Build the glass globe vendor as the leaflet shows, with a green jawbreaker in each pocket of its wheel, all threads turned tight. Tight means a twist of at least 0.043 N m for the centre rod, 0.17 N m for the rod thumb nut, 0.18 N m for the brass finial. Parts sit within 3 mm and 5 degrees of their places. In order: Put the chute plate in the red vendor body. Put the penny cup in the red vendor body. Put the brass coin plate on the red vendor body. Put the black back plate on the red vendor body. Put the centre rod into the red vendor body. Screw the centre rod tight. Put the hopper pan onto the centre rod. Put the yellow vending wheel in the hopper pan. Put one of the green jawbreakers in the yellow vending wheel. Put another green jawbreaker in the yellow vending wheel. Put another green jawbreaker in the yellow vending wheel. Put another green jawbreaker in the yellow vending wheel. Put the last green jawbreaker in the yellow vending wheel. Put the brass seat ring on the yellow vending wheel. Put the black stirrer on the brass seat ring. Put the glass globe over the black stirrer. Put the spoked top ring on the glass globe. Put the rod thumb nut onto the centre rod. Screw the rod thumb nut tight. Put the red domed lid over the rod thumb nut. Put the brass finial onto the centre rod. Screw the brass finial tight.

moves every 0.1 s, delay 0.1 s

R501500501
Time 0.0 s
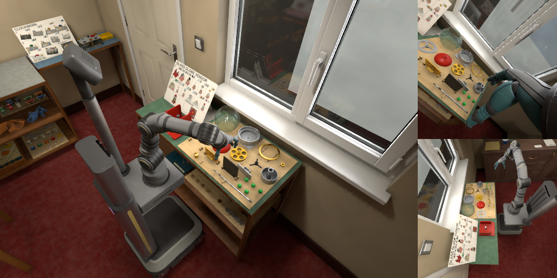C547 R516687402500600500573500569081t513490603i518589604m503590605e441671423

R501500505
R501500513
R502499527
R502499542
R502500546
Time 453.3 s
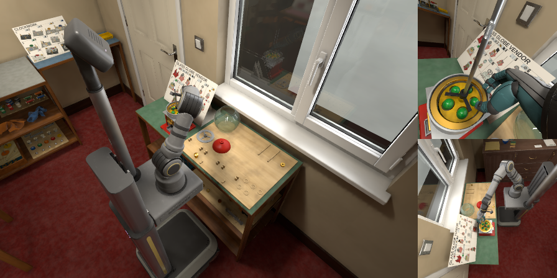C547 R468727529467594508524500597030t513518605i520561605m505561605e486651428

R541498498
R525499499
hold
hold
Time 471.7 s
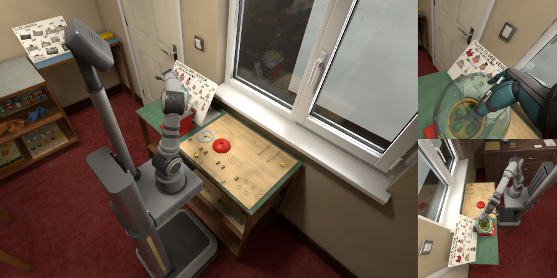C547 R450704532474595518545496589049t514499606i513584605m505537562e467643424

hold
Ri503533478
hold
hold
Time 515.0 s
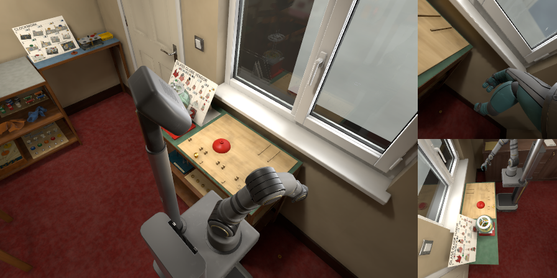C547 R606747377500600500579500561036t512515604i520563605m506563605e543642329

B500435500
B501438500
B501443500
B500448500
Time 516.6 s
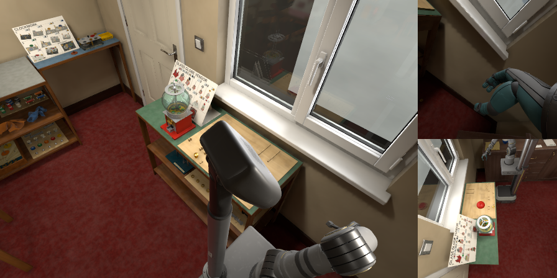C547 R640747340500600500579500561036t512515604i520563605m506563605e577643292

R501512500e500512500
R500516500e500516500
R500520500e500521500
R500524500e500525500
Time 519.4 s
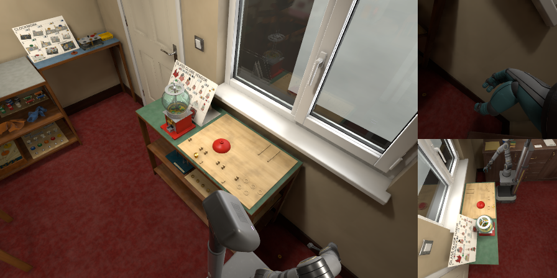C547 R640806340500600500579500561036t512515604i520563605m506563605e579701292

R500528500e500529500
R500529500e501529500
R500528500e500528500
R500528500e500528500
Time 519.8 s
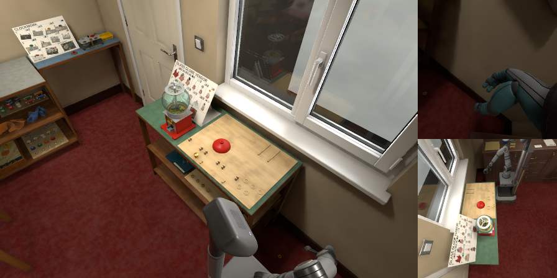C547 R640815340500600500579500561036t512515604i520563605m506563605e579710292

R500528500e500528500
R500528500e500528500
R501527500e500528500
R501528500e500528501
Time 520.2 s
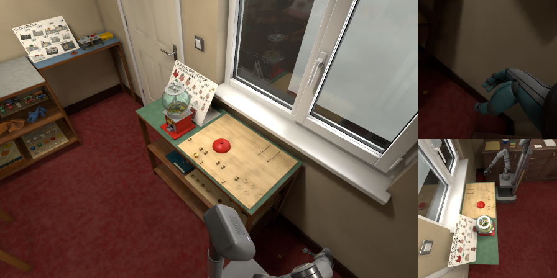C547 R640824340500600500579500561036t512515604i520563605m506563605e579719292

R501528500e500528500
R500528500e500528500
R500528500e500528500
R500527500e499528500
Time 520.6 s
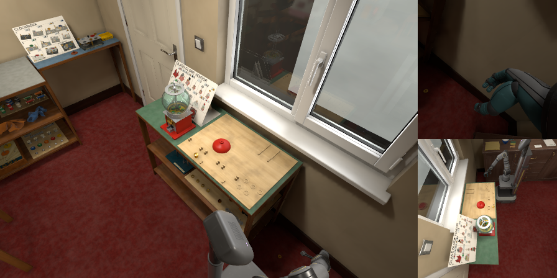C547 R640833340500600500579500561036t512515604i520563605m506563605e579728292

R500528500e499528500
R500527500e499528500
R500525500e498527499
R501521500e495526498
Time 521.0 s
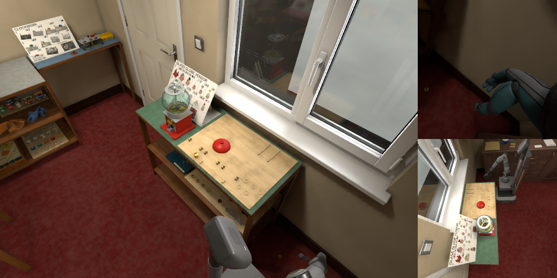C547 R640842340500600500579500561036t512515604i520563605m506563605e578736292

R501517501e496521498
R501512500e498515499
R500508500e499508500
R500504500
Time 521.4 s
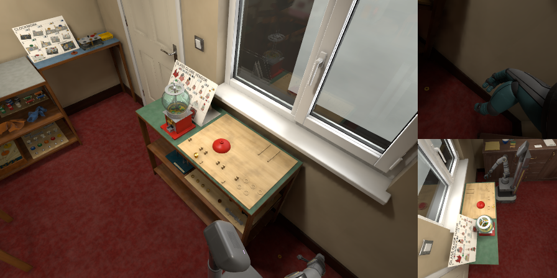C547 R640846340500600500579500561036t512515604i520563605m506563605e577742292

hold
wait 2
R500502500
R500506500e501506500
R500513500e500513500
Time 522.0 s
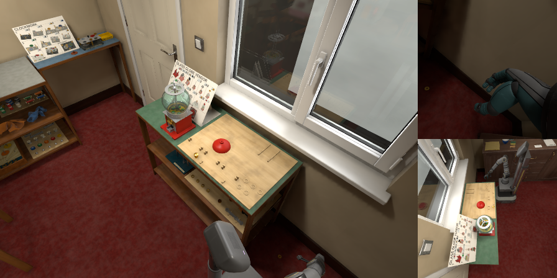C547 R640847340500600500579500561036t512515604i520563605m506563605e578743292

R500520500e500521499
R500527500e501526500
R500534500e505530502
R501534500e504530502
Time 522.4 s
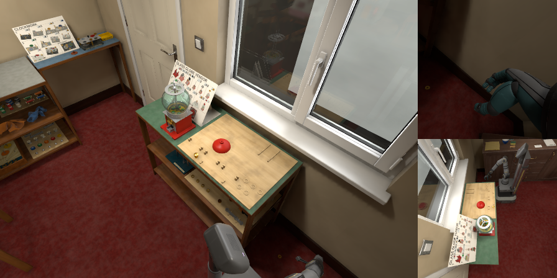C547 R640853340500600500579500561036t512515604i520563605m506563605e578750292

R501533500e503530501
R501530500e501529501
R500528500e499528500
R500527500e499528500
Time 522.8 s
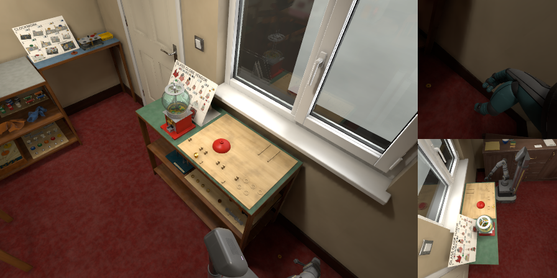C547 R640864340500600500579500561036t512515604i520563605m506563605e579759292

R500527500e499528500
R500528500e500528500
R500528500e500528500
R500528500e500528500
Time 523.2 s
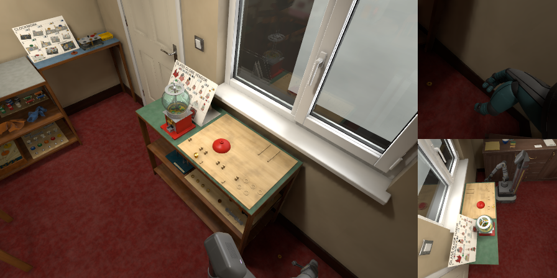C547 R640874340500600500579500561036t512515604i520563605m506563605e579768292

R500528500e500528500
R501528500e500528500
R501528500e500528500
R500525500e498528499
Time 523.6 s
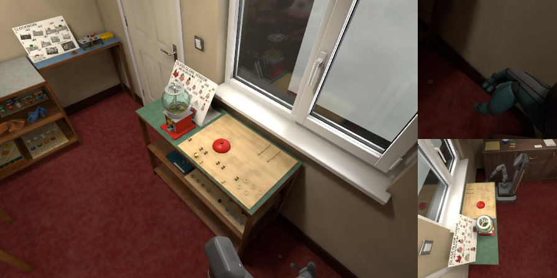C547 R640882340500600500579500561036t512515604i520563605m506563605e579777292

R500520500e495525498
R500512500e495517498
hold
hold
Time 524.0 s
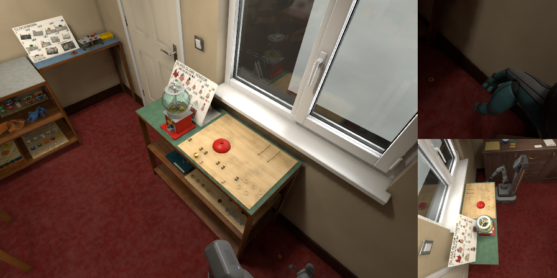C547 R640888340500600500579500561036t512515604i520563605m506563605e577783292

hold
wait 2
Rt500496501i499505501m499495498
Rt500488501i496514501m498484487
Rt500480500i496521500m499476472
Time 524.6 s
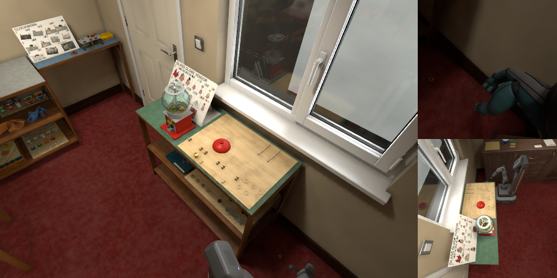C547 R640888340500600500579500561038t512512605i520566606m505560604e577784292

Rt500480498i495520497m501480466
Rt501486498i496511497m501490472
Ri497504498
Rm500500493
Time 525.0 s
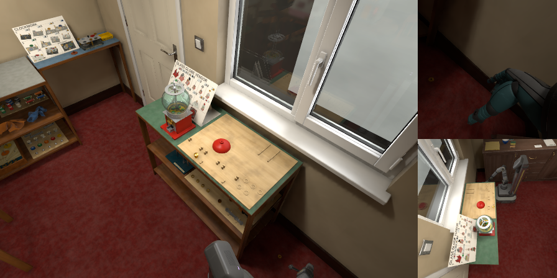C547 R640888340500600500579500561057t513491604i514586605m505537566e577784292

hold
Rm500500499
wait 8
R500501501t500502501i500499500
R500506504502500501500t500510501i500494500e504501507
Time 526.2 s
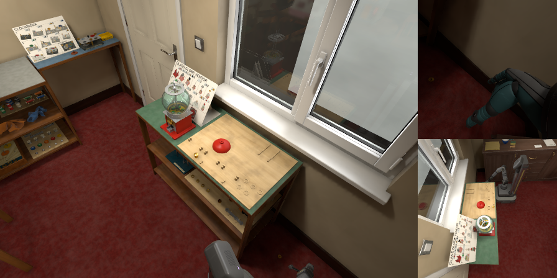C547 R640888340500600500579500561058t513490603i513584605m505537562e577784292

R500513508504501503500t500516501i500489500e510503514
R499526515508501506500t500511500e523510521
R498540522512501509500t500507499i500491499
R497550527514501511500t499504499i499496500
